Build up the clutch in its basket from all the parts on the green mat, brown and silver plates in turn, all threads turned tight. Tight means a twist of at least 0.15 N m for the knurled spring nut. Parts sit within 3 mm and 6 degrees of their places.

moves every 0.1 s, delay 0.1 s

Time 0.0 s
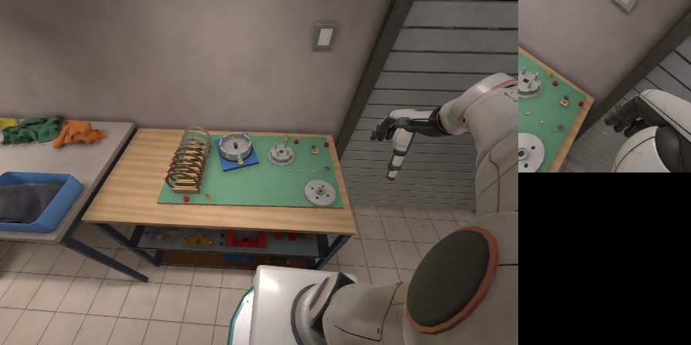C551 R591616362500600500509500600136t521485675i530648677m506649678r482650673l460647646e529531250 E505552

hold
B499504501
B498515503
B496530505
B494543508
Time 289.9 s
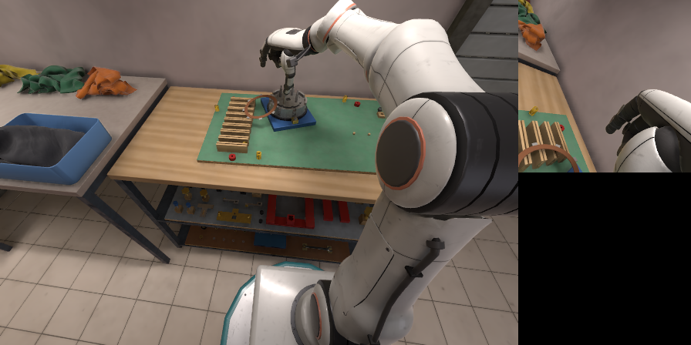C552 R516587427488593535441465573087t521492677i521641678m509561606r486557593l470555585e545532280 E505552

R501486499
R501487499
R500490499
R500492499
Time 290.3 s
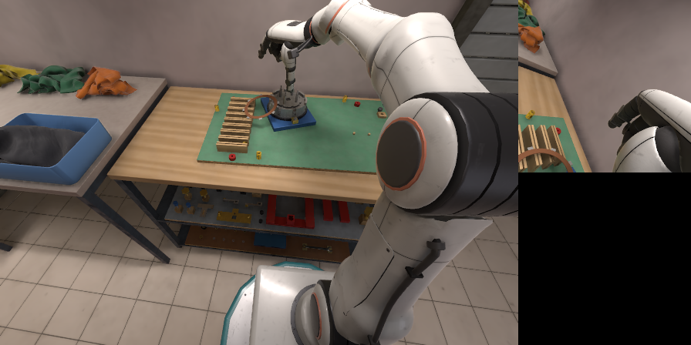C552 R516581427488593535441465573099t521485675i521649676m509561606r486557593l470555585e545532280 E505552

hold
hold
hold
hold
hold
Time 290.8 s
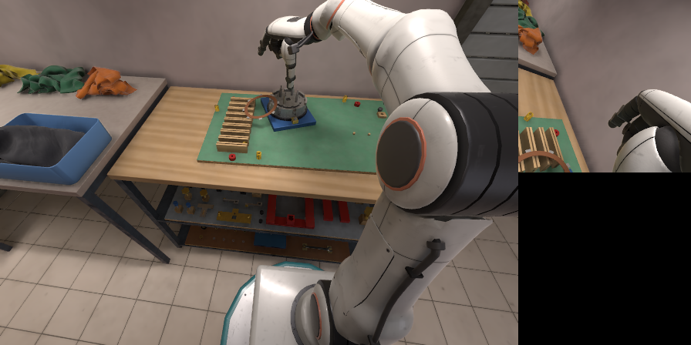C552 R516580427488593535441465573099t521485675i521649676m509561606r486557593l470555585e545532280 E505552

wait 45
R500501500498501501500
R499504501496502502500
R497508503494503502500
R496511504491505502500
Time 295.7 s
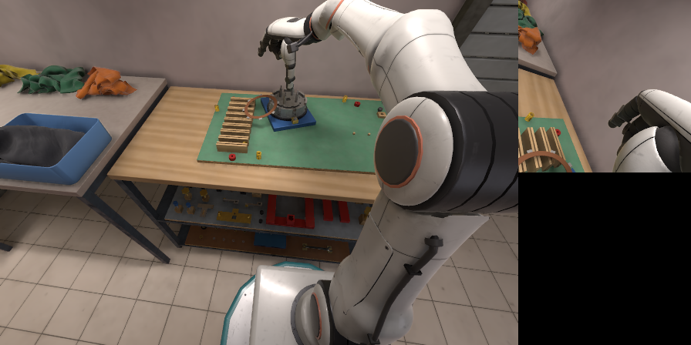C552 R515581427487594532443467575099t521485675i521649676m509561606r486557593l470555585e545532281 E505552

R496516505488506503500
R495517506487507505500
R494519507486507505500
R494518506486507504500
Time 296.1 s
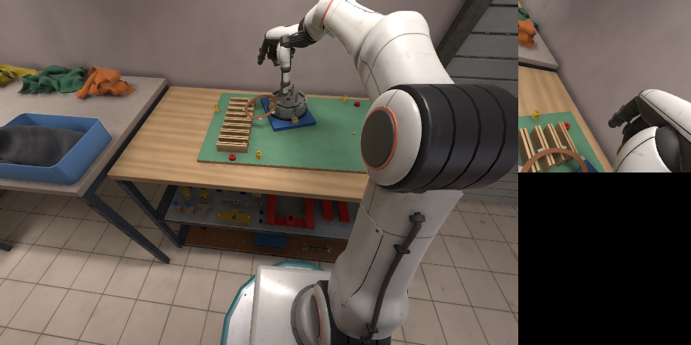C552 R513588429485597517451478584099t521485675i521649676m509561606r486557593l470555585e544535289 E505552

R494519506487506504500
R494518505488506504500
R495519504490505503500
R495519502493504502500
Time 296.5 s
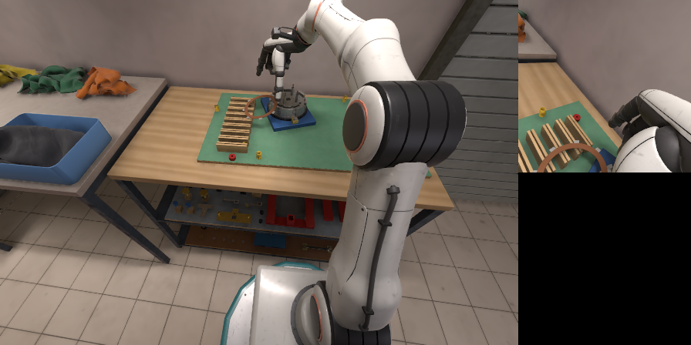C552 R509598431478598496462495592099t521485675i521649676m509561606r486557593l470555585e543541302 E505552

R496517500496502502500
R496514499
R498510499
R499506498
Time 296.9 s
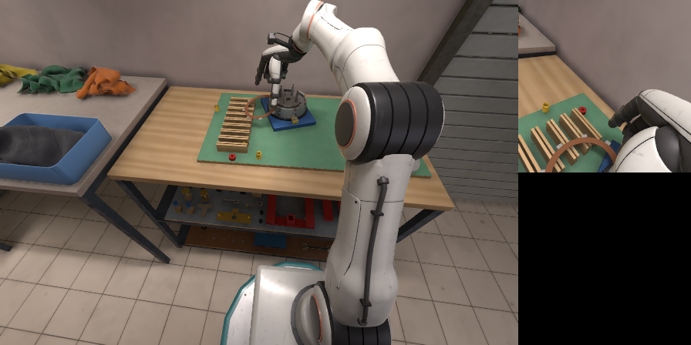C552 R504602435476597491464500593099t521485675i521649676m509561606r486557593l470555585e539539308 E505552

R500502498
hold
hold
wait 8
R500501499
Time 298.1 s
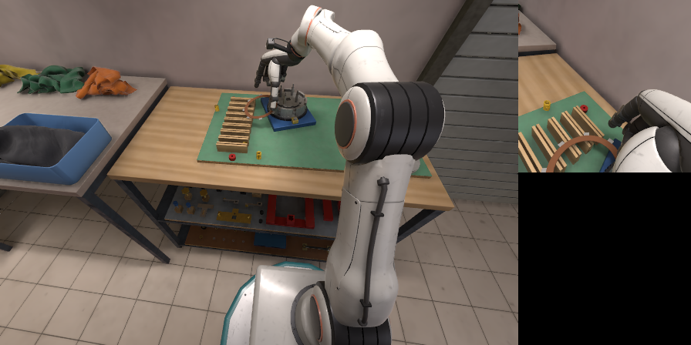C552 R503604435476597491464499593099t521485675i521649676m509561606r486557593l470555585e539539307 E505552

R499504499
R498507499
R498510498500501499500
R498512498
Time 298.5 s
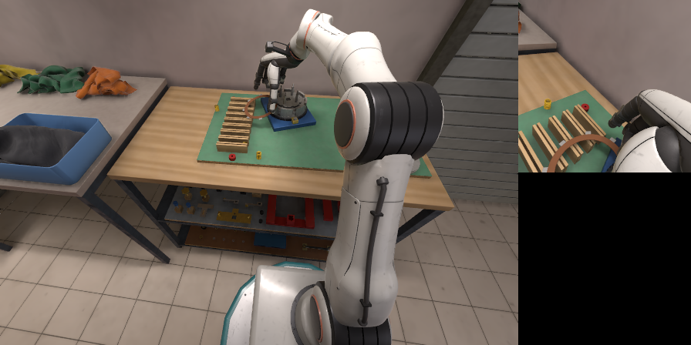C552 R502607435477597491465500594099t521485675i521649676m509561606r486557593l470555585e539539307 E505552

R498512498
R498512498
R498510498
R499509498
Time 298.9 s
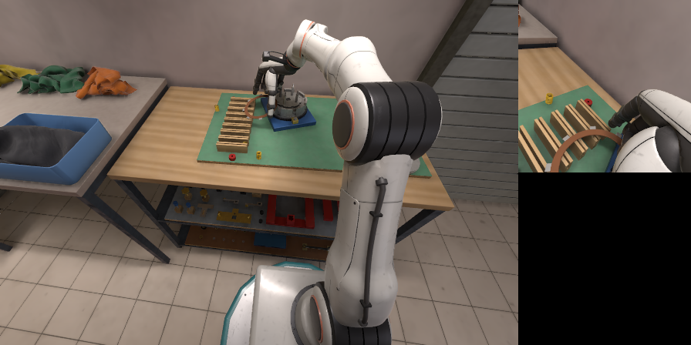C552 R501613434477597492465500594099t521485675i521649676m509561606r486557593l470555584e538539307 E505552

R500506499
R500504499
hold
R501501499
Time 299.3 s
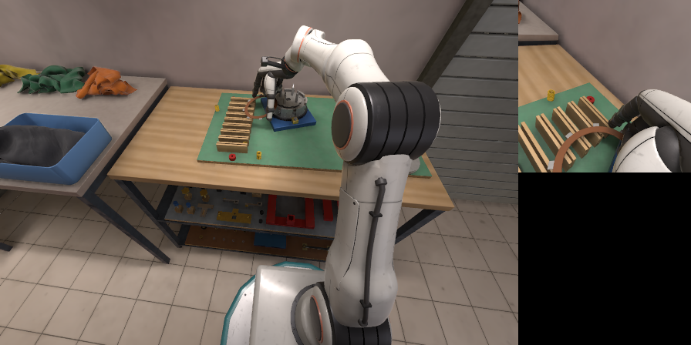C552 R504618430478597492465500594099t521485675i521649676m509561606r486557593l470555584e542542303 E505552

hold
hold
Rl500500501
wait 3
Rt500505501i500494502
Rt500510501i500489502
Rt500509501
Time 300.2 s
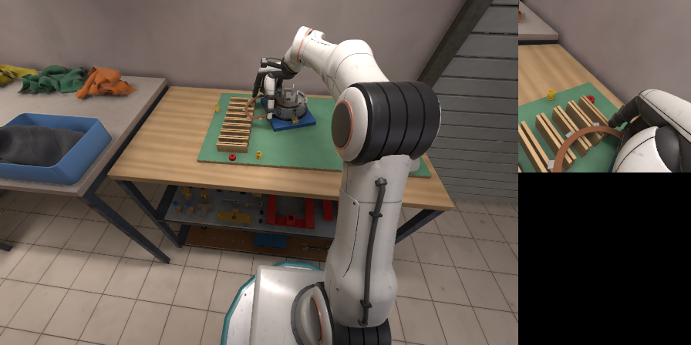C552 R504618430478597492465500594095t521488676i521645677m509561606r486557594l470555585e542542303 E505552

Rt500506502i500495502m500500499l500500499
Rt500512503i500490503m500500496r500500497l500501497
Rt500518504i500483504m500499495r500500496l501500496
Rt500518503i500482504m500500495r500500496l501501496
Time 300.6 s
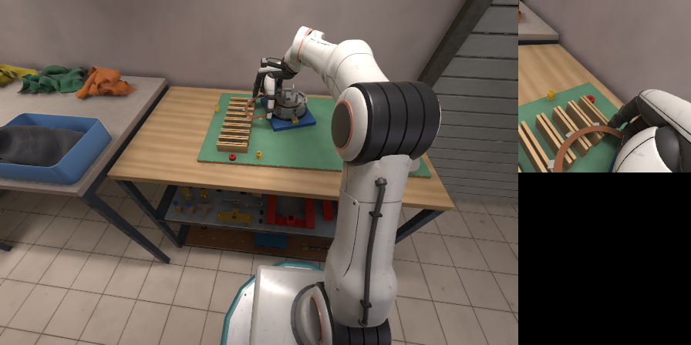C552 R504618430478597492465500594092t521489676i521644677m509562604r486557593l470556584e542542303 E505552

Rm500500495r500500496l501501496
Rm500500495r500500496l501501496
Rm500500496r500501496l500501497
Rm500500496r500501496l500501497
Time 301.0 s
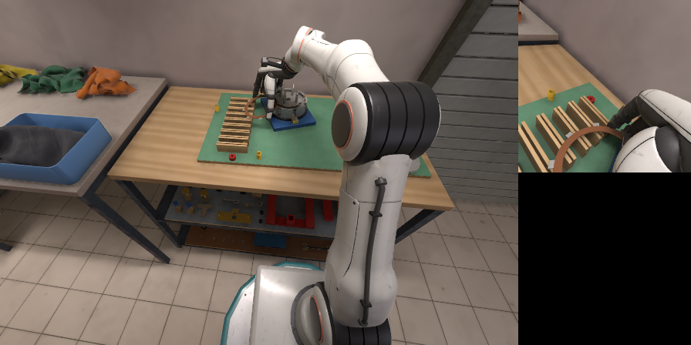C552 R504618430477597492465500594091t522490676i521644678m509561596r486557586l471557578e542542303 E505552

Rm500500496r500501496l500501497
Rm500501496r499501496l500501497
hold
R501499499m500502498r499502498l500501498
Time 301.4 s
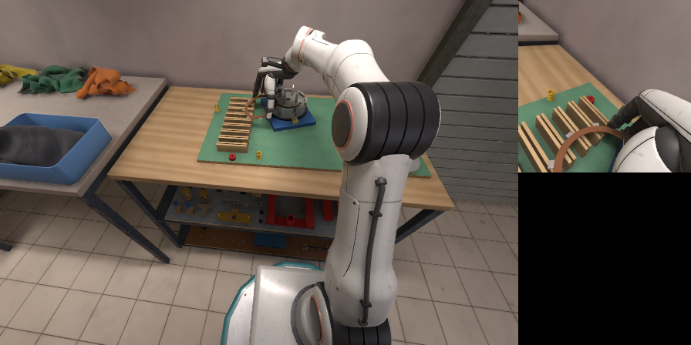C552 R504618430477597492465500594091t522490676i521644678m509562591r486559581l470558574e542542304 E505552

hold
R500497499
R500495499i501482504m500501499r500502499
R500492499
R501491499
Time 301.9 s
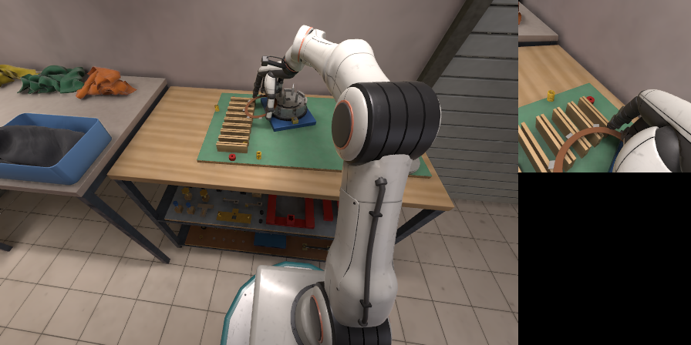C552 R501613434477597492465500594090t522492677i522641678m509564589r486561580l469559572e538539307 E505552

R501493499t500512502i499490501
R500492499
R500492499t500503500i500499500
R501494499t500488497i500513497m500497516r500496514l501496512
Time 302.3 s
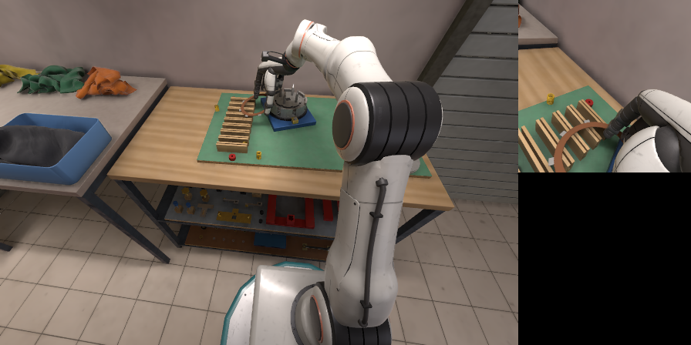C552 R501610434477597492465500594065t521508680i521625681m509564589r486561580l469559572e538538307 E505552

Rt500489497i500511497
Rt500493498
R500499499t500502499i500499499
Rt500504500i500497500
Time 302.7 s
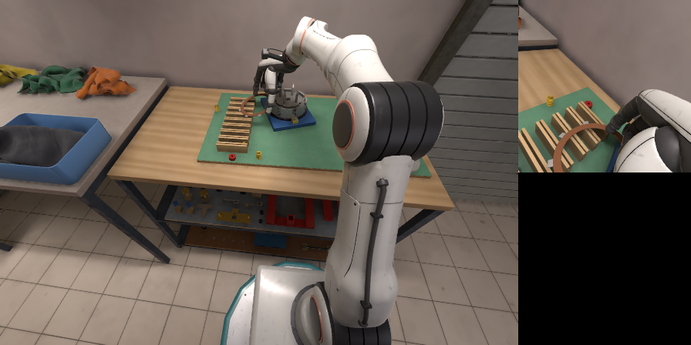C552 R501609434477597492465500594078t521499677i521635678m509561605r486557593l470555584e538538307 E505552

Rt500505500i500496500
Rt500505500i500496500
Rt500505500i500496500
Rt500505500i500496500
Rt500505500i500496500
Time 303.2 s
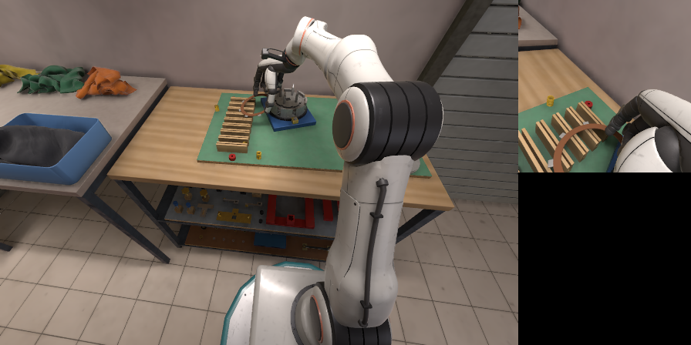C552 R501609434477597492465500594067t522507677i522629678m509561605r486557593l470555584e538538307 E505552

Rt500504500i500496500
R501498499t500491500i500506500
R501496499t500484500i500513500
R501492499t500481500i500517499
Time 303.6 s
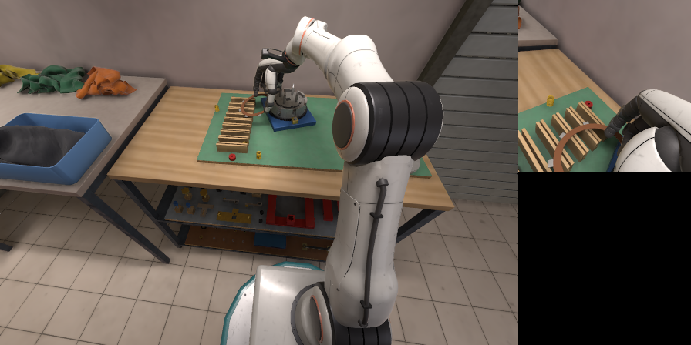C552 R501609434477597492465500594065t521508677i522627678m509561605r486557593l470555584e538538307 E505552

R500489499t500484499i500515498
R500487499t500490498
R500486499
R501488499
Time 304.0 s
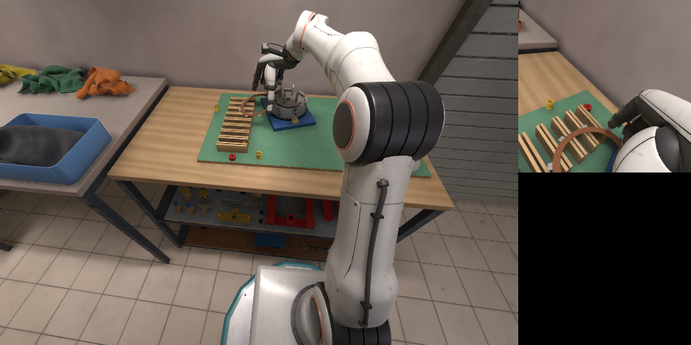C552 R501605434477597492465500594098t521485675i521648676m509561605r486557593l470555584e538538306 E505552

R501492499
R501495499
hold
hold
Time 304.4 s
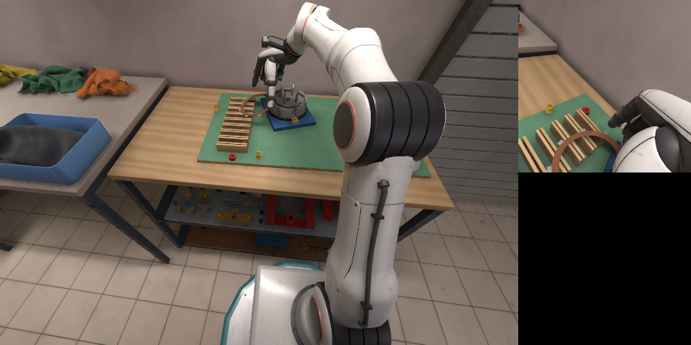C552 R501602434477597492465500594100t521484675i521648676m509561605r486557593l470555584e538538306 E505552

hold
R499501501500499500500
R498503502499499499500
R497507504498498498500
R496509506498496498500
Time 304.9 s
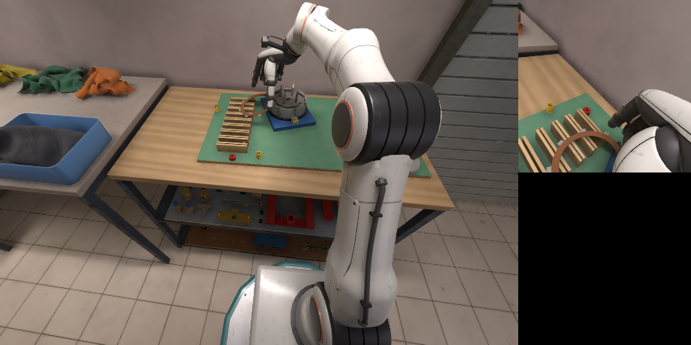C552 R504606431478597491464501593100t521484675i521648676m509561605r486557593l470555584e542542304 E505552

R495513508498496498500
R495514507498496498500
R496514504498497498500
R497512502
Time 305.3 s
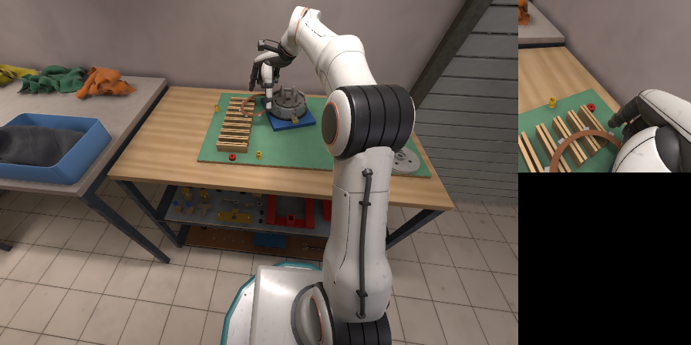C552 R498609438482597486459505591100t521484675i521648676m509561605r486557593l470555584e537544315 E505552

R498511500500499500500
R499510498
R499508498
R499504498
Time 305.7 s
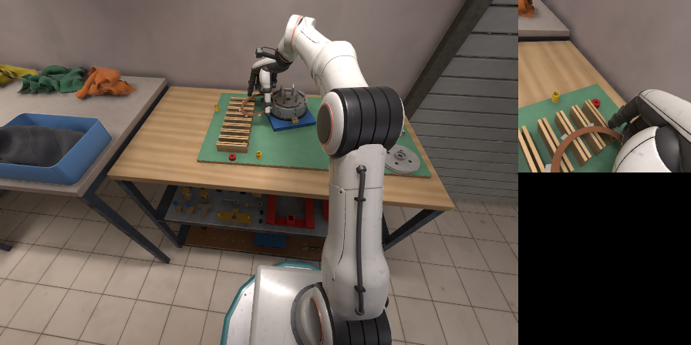C552 R497614438483597484457507590100t521484675i521648676m509561605r486557593l470555584e536546317 E505552

R500503498
hold
R500500499
hold
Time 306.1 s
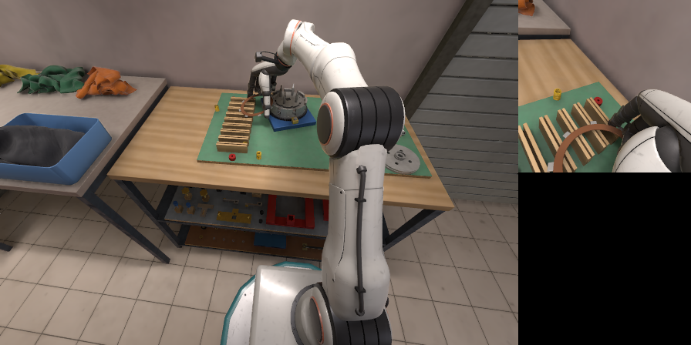C552 R497616438483597485457507590100t521484675i521648676m509561605r486557593l470555584e536545316 E505552

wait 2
Rt500510502i500496502
hold
R501499499t500506501i500499500
Rt500507502i500495502m500500499r500500499
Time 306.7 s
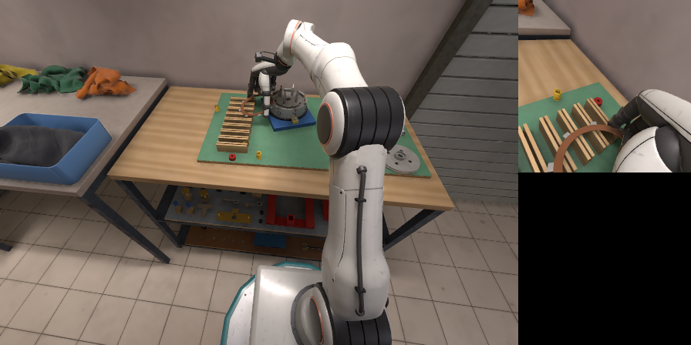C552 R497616438483597485457507590094t521488676i522646677m509561605r486557593l470555584e536545316 E505552

Rt500513503i500489503m500500496r500500496l501501497
Rt500519504i500485504m500500495l501501496
Rt500517503i500484504m500500495r500500496
Rt500518502i500482504m500500495r500500496l501501496
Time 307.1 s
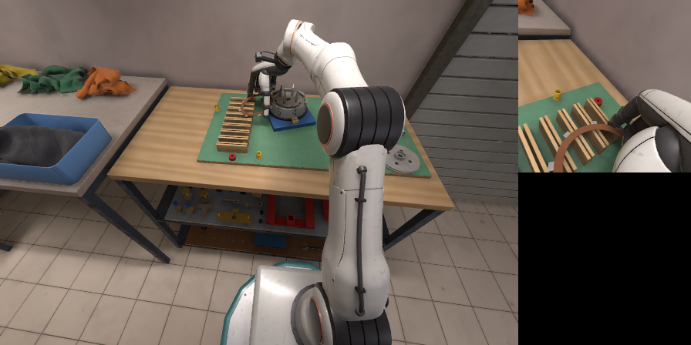C552 R497616438483597485457507590092t522490677i521646677m509562600r486557589l470556581e536545316 E505552

Rm500500496r500501496
Rm500500496r500501496l500501497
Rt500518503m500500496r500501496l500501497
Rm500500496r500501496l500501497
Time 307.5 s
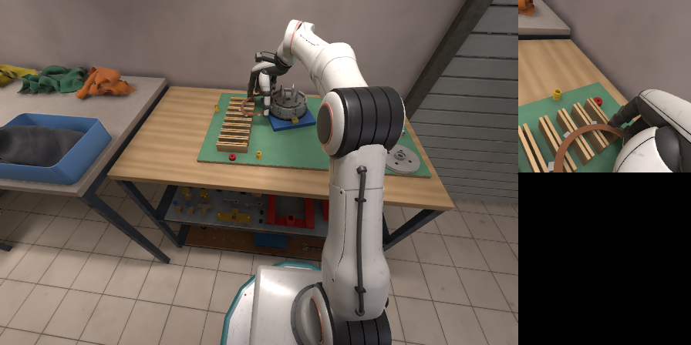C552 R497616438483597485457507590091t521491676i521645677m509562595r486558585l470557577e536545316 E505552

Rm500501496r500501496l500501497
hold
R501498499m500502498r499502498l500501498
R501496499
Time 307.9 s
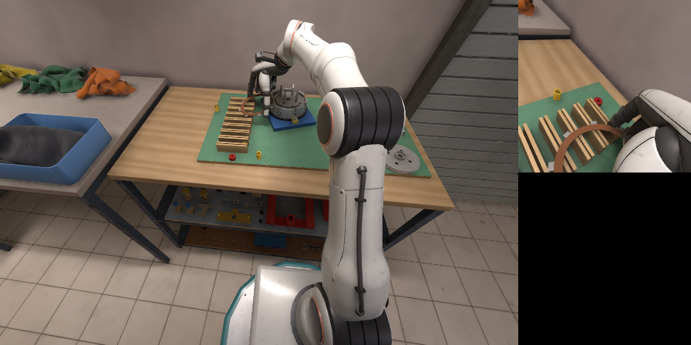C552 R497616438483597485457507590092t521491676i521645677m509563590r486559580l469559573e536545316 E505552

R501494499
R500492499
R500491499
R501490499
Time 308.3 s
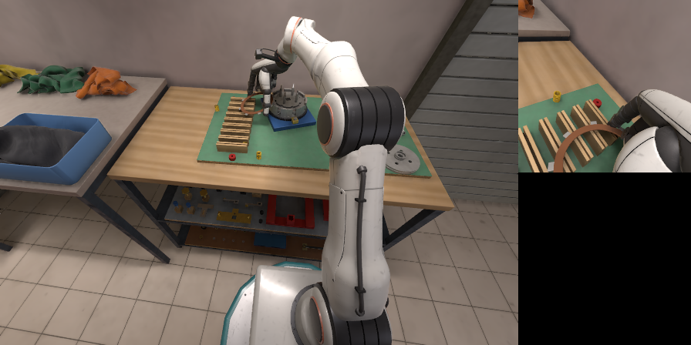C552 R497613438483597485457507590093t521491676i521645677m509564589r486560580l469559572e536545316 E505552

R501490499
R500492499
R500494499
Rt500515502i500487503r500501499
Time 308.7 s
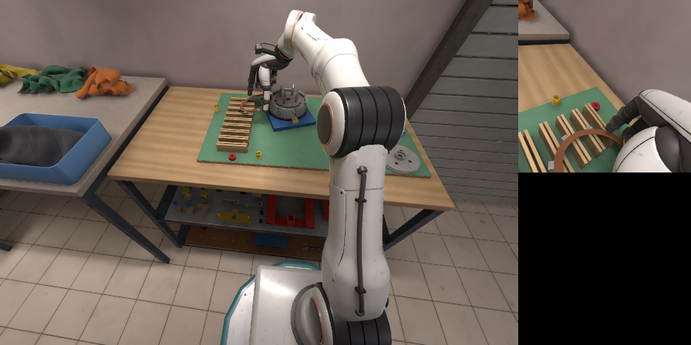C552 R497610438483597485457507590070t522506679i522630681m509564589r486560580l469559572e536545316 E505552

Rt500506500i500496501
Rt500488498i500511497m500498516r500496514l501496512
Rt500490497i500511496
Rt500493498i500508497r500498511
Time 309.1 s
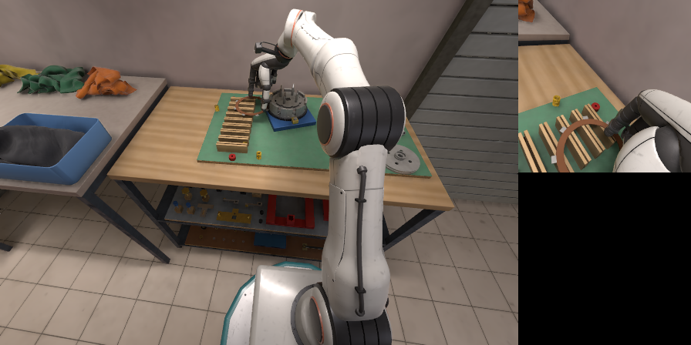C552 R497610438483597485457507590076t521501678i521636679m509561603r486557591l470555582e536545316 E505552

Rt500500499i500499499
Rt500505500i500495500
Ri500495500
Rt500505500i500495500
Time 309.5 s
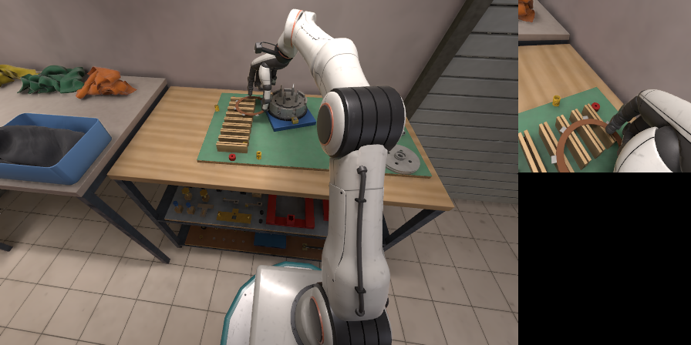C552 R497610438483597485457507590073t522503677i522633678m509562605r486557594l470555584e536545316 E505552

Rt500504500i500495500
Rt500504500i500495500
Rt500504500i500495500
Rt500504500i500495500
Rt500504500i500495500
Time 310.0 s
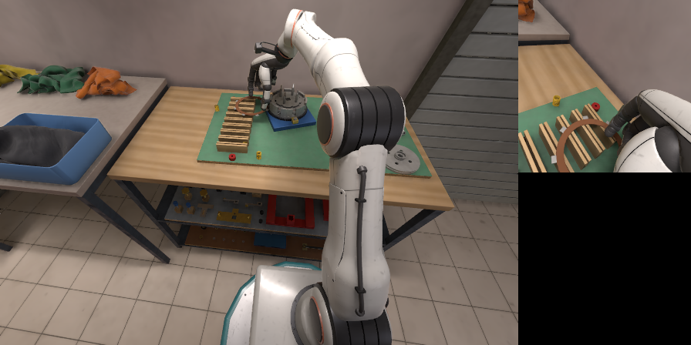C552 R497610438483597485457507590062t522510677i522625678m509562605r486557594l470555584e536545316 E505552

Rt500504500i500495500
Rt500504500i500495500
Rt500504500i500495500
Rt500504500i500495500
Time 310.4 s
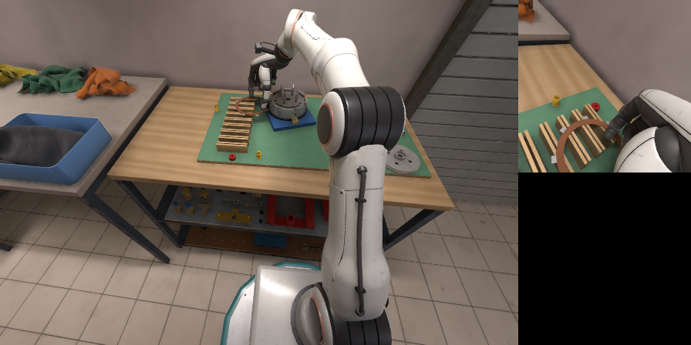C552 R497610438483597485457507590054t522515677i522618678m509562605r486557594l470555584e536545316 E505552

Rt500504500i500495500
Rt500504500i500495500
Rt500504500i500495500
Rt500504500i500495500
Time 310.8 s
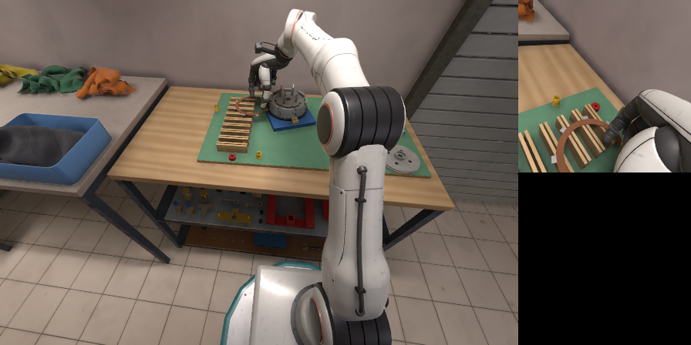C552 R497610438483597485457507590047t522519677i522613678m509562605r486557594l470555584e536545316 E505552

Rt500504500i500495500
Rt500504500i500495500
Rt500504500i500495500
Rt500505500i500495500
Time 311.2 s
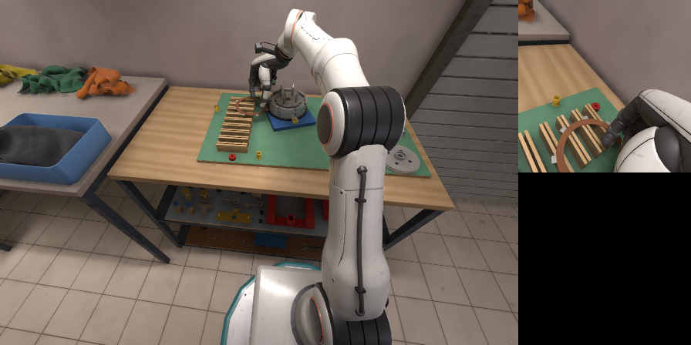C552 R497610438483597485457507590038t522524677i522605678m509562605r486557594l470555584e536545316 E505552

Rt499505500i499495500
Rt499500500i499503500
R501497499t500493500i500510500
R501496499t500487500i500515500
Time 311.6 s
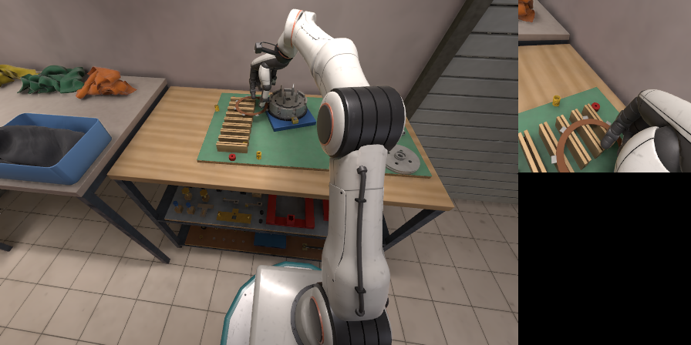C552 R497610438483597485457507590034t521528677i521604678m509562605r486557594l470555584e536545316 E505552

R501494499t500484500i500516500
R501491499t500483500i500517500
R501489500t500483500i500517500
R500490500t500483500i500517500
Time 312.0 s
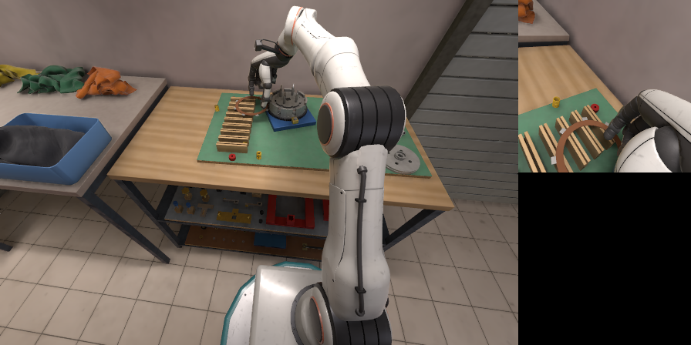C552 R497608437483597485457507590061t521510677i521623678m509562605r486557594l470555584e536545316 E505552

R500492499t500486500i500515499
R500494499t500486498i500513497
R501496499i500507498
hold
